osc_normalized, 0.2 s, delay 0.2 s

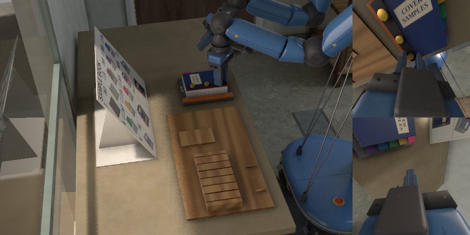R 603 -168 109, 64 6 -76, 77 0 64, 0. L 565 8 75, 0 0 -100, -64 -77 0, 26. Base. Camera 877 1413 1109, -8 -76 -64, -99 14 -5

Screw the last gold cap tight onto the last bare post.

[0.000, 0.000, 0.000, 0.000, 0.000, 0.000, 1.00, 0.002, 0.006, -0.003, 0.002, 0.000, 0.714, 0.46, 0.000, 0.000, 0.000]
